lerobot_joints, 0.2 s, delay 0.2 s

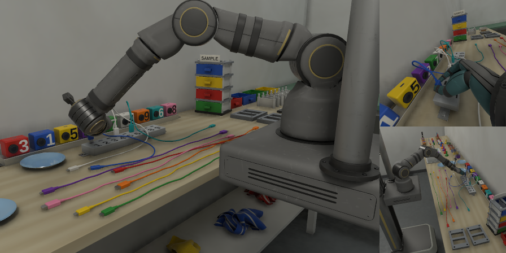R joints -34 67 2 69 101 -65 18, 623 178 57, 83 -3 -56, -3 -100 1, 5, tips 13 27 104, 13 52 105, 5 37 57. Torso joints 537. Base. Camera -182 704 326, 62 -74 -26, -77 -64 0
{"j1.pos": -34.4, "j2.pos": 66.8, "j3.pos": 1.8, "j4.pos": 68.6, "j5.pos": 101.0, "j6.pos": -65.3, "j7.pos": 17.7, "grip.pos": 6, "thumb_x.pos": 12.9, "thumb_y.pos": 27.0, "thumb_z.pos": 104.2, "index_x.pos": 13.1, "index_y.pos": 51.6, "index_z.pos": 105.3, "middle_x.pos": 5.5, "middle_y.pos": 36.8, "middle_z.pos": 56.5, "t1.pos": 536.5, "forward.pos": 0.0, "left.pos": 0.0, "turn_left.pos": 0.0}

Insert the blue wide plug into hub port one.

{"j1.pos": -33.0, "j2.pos": 66.6, "j3.pos": 3.4, "j4.pos": 67.6, "j5.pos": 103.0, "j6.pos": -65.1, "j7.pos": 13.2, "grip.pos": 0, "thumb_x.pos": 13.6, "thumb_y.pos": 32.1, "thumb_z.pos": 102.7, "index_x.pos": 13.9, "index_y.pos": 46.5, "index_z.pos": 103.8, "middle_x.pos": 5.4, "middle_y.pos": 36.8, "middle_z.pos": 55.8, "t1.pos": 536.5, "forward.pos": 0.0, "left.pos": 0.0, "turn_left.pos": 0.0}
